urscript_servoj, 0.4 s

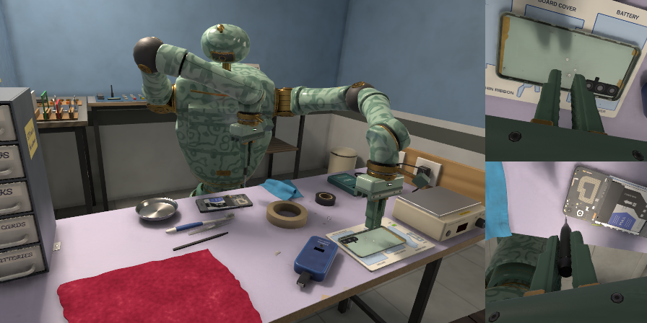R joints 141 0 -108 98 -85 84 -162, 451 58 115, 1 -1 -100, 71 -70 1, 11. L joints 126 37 -124 62 -94 86 17, 691 351 53, 8 1 -100, 39 -92 2, 12. Torso joints 139. Base. Camera 1282 -34 419, -94 9 -34, 8 100 5
servoj([2.4537, 0.0039, -1.8915, 1.7150, -1.4776, 1.4602, -2.8265]) # right
rq_move(229) # right
servoj([2.2062, 0.6466, -2.1585, 1.0757, -1.6364, 1.5039, 0.2903]) # left
rq_move(226) # left
set_torso([0.139])
set_base([0.000, 0.000, 0.0000])

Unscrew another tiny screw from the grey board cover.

servoj([2.4308, 0.0053, -1.9057, 1.7303, -1.4964, 1.4349, -2.8640]) # right
rq_move(255) # right
